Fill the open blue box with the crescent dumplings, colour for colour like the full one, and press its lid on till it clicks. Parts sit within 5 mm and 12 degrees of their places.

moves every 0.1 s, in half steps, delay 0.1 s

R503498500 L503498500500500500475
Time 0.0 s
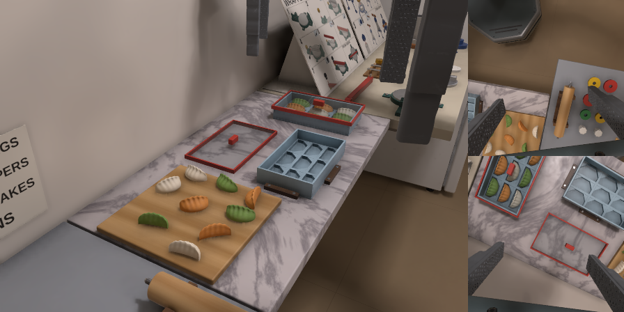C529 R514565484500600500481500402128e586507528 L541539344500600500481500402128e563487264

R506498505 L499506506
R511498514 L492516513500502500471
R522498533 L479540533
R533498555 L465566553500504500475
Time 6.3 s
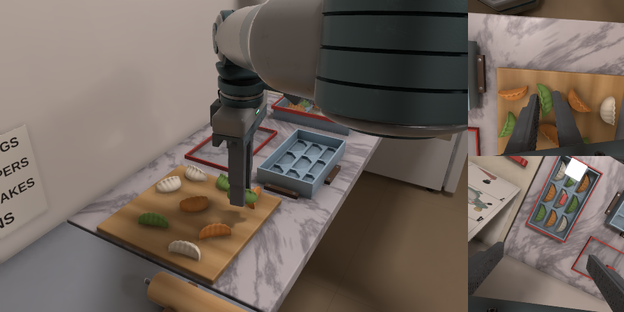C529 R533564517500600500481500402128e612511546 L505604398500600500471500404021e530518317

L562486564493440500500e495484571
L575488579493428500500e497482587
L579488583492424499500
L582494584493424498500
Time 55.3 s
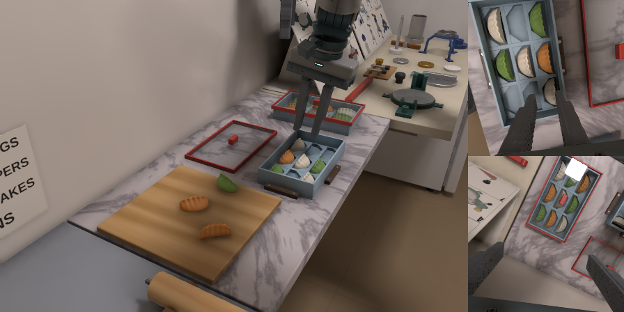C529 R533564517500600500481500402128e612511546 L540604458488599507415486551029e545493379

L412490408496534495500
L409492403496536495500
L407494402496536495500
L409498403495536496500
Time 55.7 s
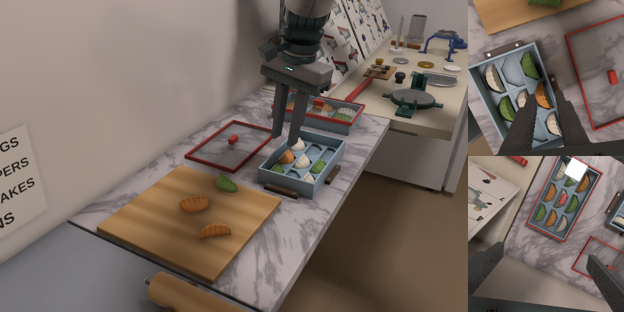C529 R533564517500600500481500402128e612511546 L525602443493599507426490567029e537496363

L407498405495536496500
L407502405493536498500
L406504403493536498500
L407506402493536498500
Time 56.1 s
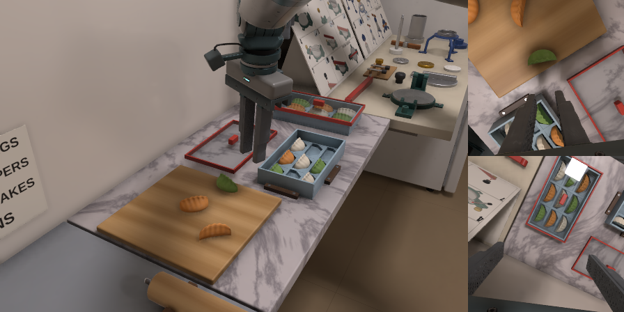C529 R533564517500600500481500402128e612511546 L508602427497600505443494582029e532501347

L407508402493536498500
L411510407494534499500
L429512424494528499500
L452508448497520500500
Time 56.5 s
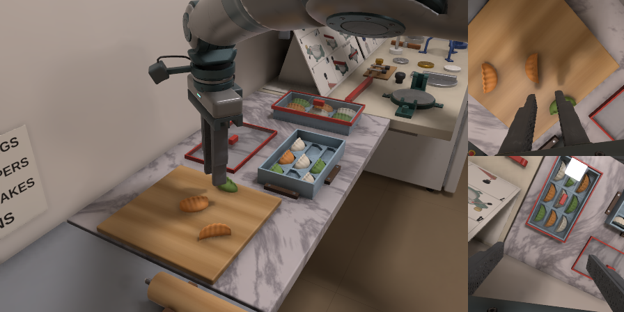C529 R533564517500600500481500402128e612511546 L492604410500600502462499592029e530508337

L477504472498512501500
hold
L499498496
hold
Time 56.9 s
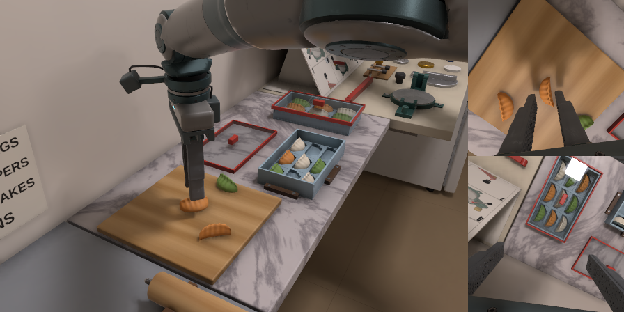C529 R533564517500600500481500402128e612511546 L485605403500600500471500596029e530510335

L502498499500500500500
L502498499
hold
L502502499
L502522499
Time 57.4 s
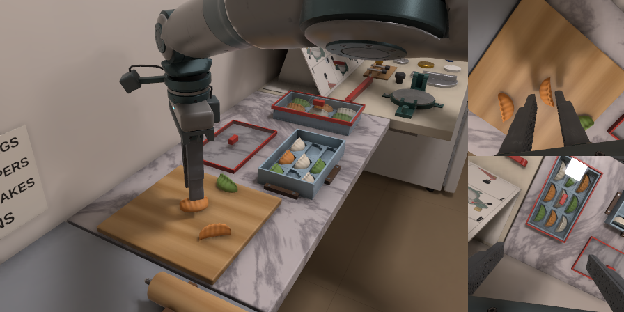C529 R533564517500600500481500402128e612511546 L485605403500600500471500596029e530510335

L502542499
L503546498
L502536496
L500518497
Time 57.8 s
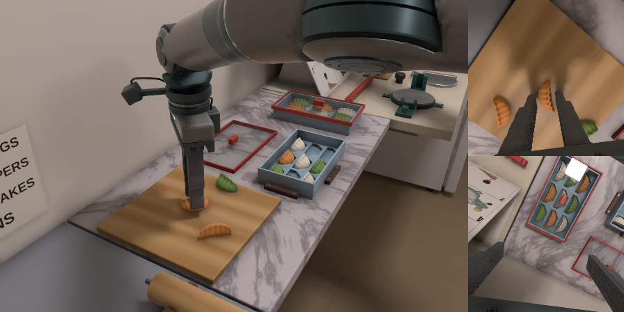C529 R533564517500600500481500402128e612511546 L485611403500600500471500596029e529514336

hold
hold
L503498498500500500497
L503498498500500500496
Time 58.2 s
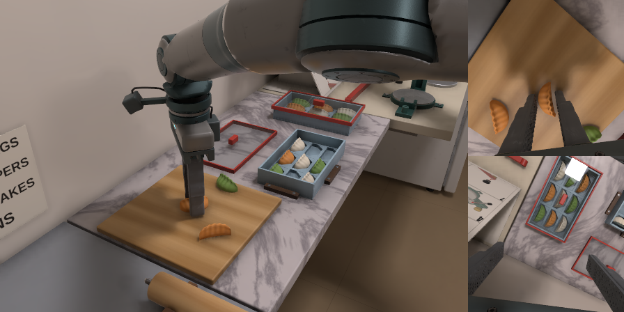C529 R533564517500600500481500402128e612511546 L485614403500600500471500596029e529516336

hold
L500496497500500500497
hold
hold
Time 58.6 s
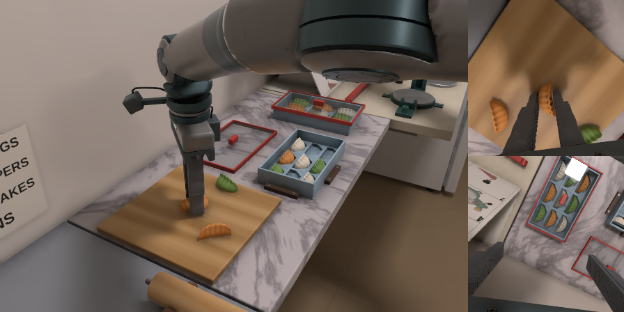C529 R533564517500600500481500402128e612511546 L485614403500600500471500596023e529516336

hold
L503498498500500500497
L503498498500500500496
L503498498501500502509
L502498499501500502497
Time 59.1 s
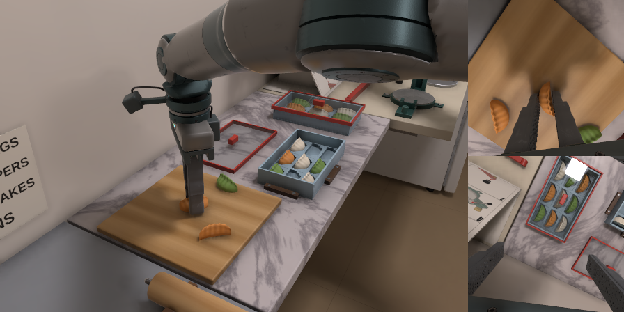C529 R533564517500600500481500402128e612511546 L485613403501600500471500596020e529516336

L502498499500500500496
L502498499500500500509
hold
hold
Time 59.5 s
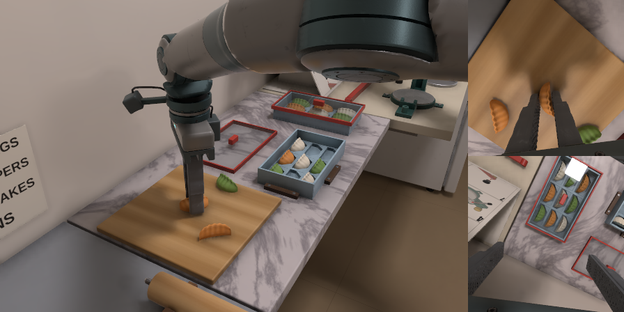C529 R533564517500600500481500402128e612511546 L485614403500600500471500596020e529516336

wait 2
L502486496
L501470494
L500450497e504470502
L503440498500498500500
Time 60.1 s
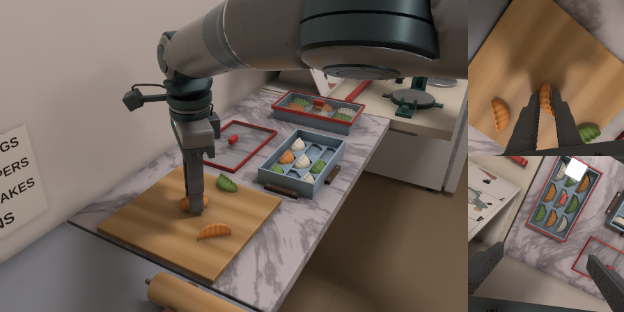C529 R533564517500600500481500402128e612511546 L485612403500600500471500596020e529514335

L512450503500494500500
L526470511500486500500
L549484526500476500500
L571486539500466500500
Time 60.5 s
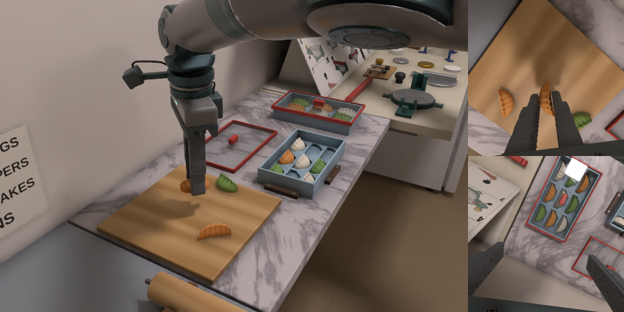C529 R533564517500600500481500402128e612511546 L486603404500600500467500595020e530508335

L587486547499460498500
L593488548499458498500
L593494548502458499500
L591498549502458499500
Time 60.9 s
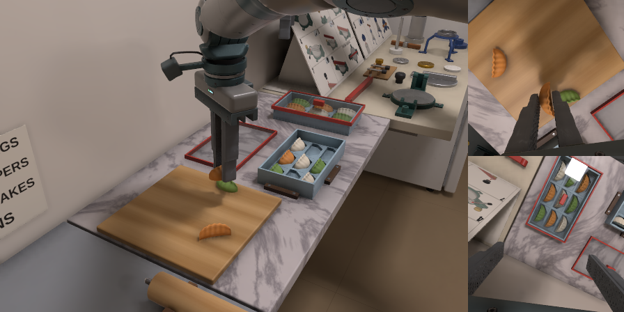C529 R533564517500600500481500402128e612511546 L500601412500600500447500585020e531502339

L590502548502458499500
L590504548499460498500
L591508549500460500500
L588508549500460500500
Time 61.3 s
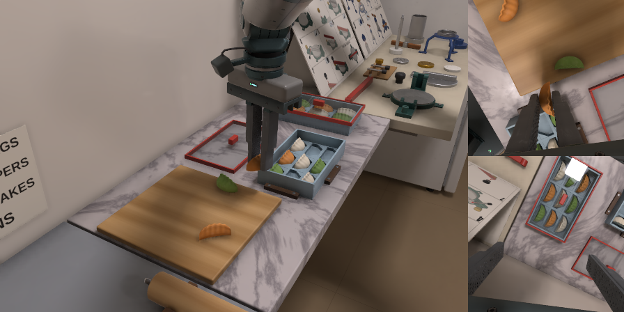C529 R533564517500600500481500402128e612511546 L516602421500600500427500568020e533497346

L572510536502466499500
L549510523502476499500
L524506509502486499500
hold
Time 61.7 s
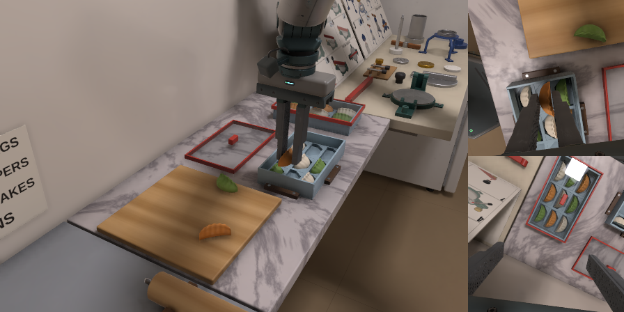C529 R533564517500600500481500402128e612511546 L529604428500600500414500552020e536494354

hold
hold
hold
L504520502
L505540504
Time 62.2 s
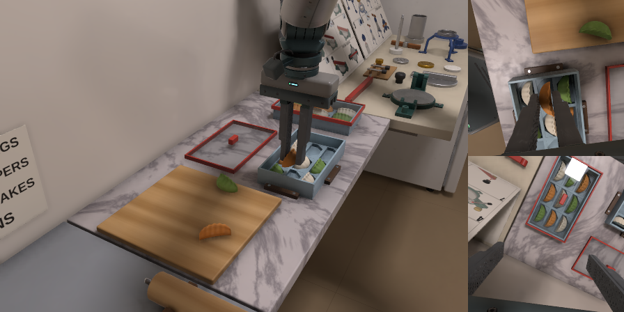C529 R533564517500600500481500402128e612511546 L530604429500600500413500549020e536494355

L506548501
L503538500
L502526499
L503518498498498501510
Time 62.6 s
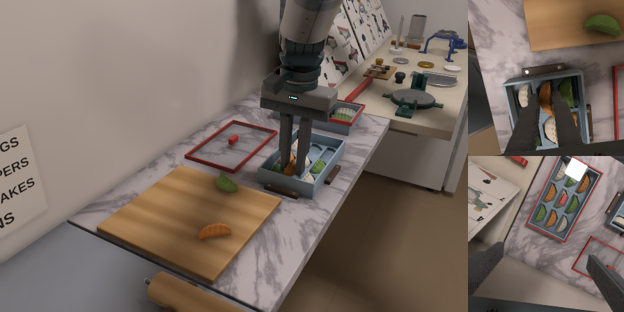C529 R533564517500600500481500402128e612511546 L530612429500600500413500549020e535499357

L502510496498498501503
hold
hold
hold
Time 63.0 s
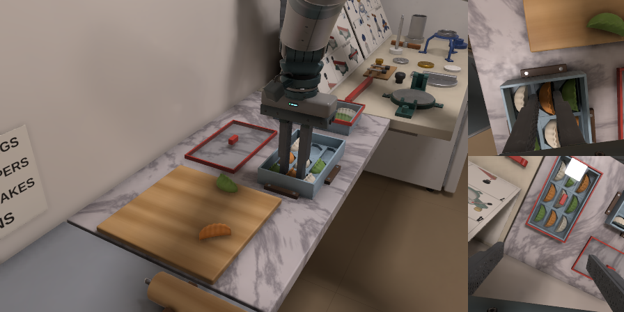C529 R533564517500600500481500402128e612511546 L531614429500600499413500548023e535500358

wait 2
L502486499
L502472499e504484499
L502450499e507470492
L502438496500502500506e508464487
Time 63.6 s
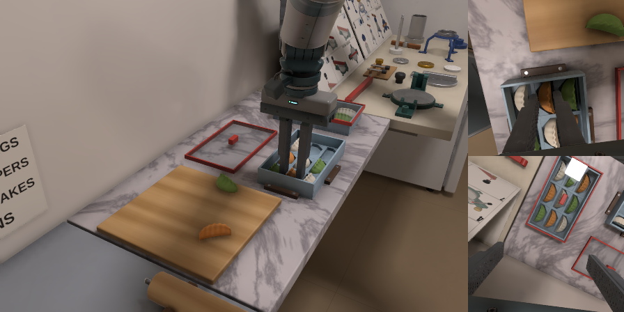C529 R533564517500600500481500402128e612511546 L530612429500600499413500548023e535499358

L493446488500508500500e503474480
L482468476500514500500
L462482451500526500500
L444488432502536499500
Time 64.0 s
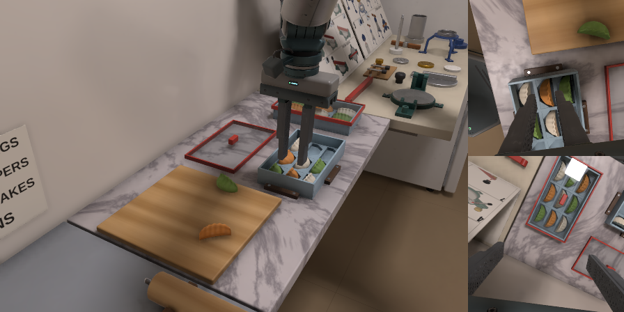C529 R533564517500600500481500402128e612511546 L529604428500600499415500552029e536493354

L434490417502544499500
L430494412500546500500
L430496412500546500500
L431500414498544501500
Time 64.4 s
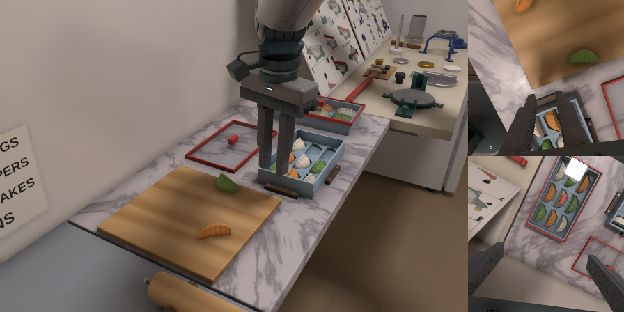C529 R533564517500600500481500402128e612511546 L518602415500600500430500571029e533495340

L431502414500544500500
L430506415501546502500
L429508414501546502500
L432512418500544503500
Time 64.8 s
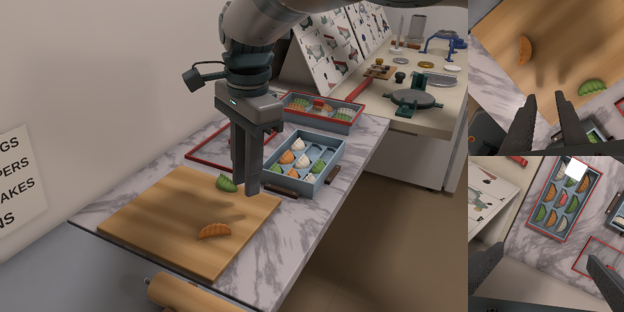C529 R533564517500600500481500402128e612511546 L505602400500600500452500588029e532500326

L447512435498536501500
L464510455498526501500
L482506476500516500500
L494500489
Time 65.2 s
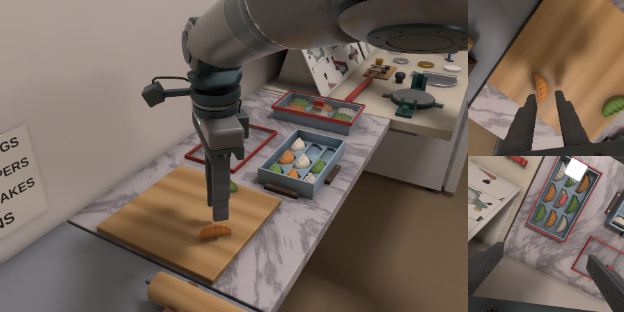C529 R533564517500600500481500402128e612511546 L495605388500600500474500597029e532504318

hold
hold
hold
L500522497498496501500
L500544497498494501500e493526515
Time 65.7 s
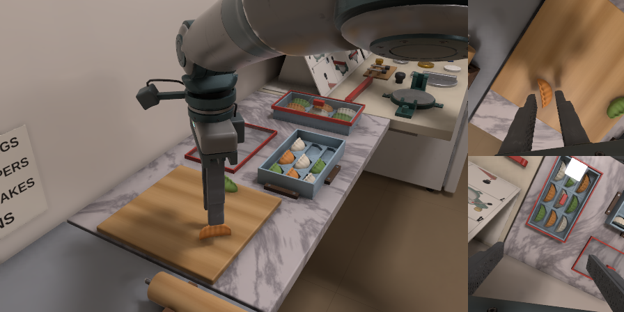C529 R533564517500600500481500402128e612511546 L494605387500600500477500597029e532505317

L500550497e493528515
L500536497e496522511
L500518497e498514507
hold
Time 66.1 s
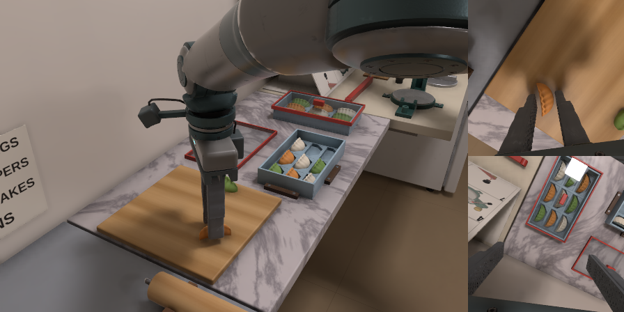C529 R533564517500600500481500402128e612511546 L494613387500600499475501597029e531508319

hold
L502498499500500500497
L502498499500500500496
hold
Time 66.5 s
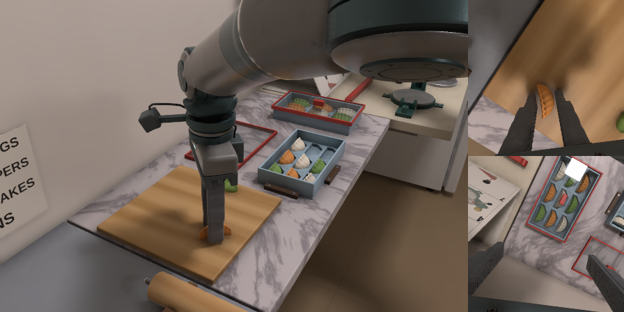C529 R533564517500600500481500402128e612511546 L494614387500600499475501597026e531509319

L503498498501500502497
hold
hold
hold
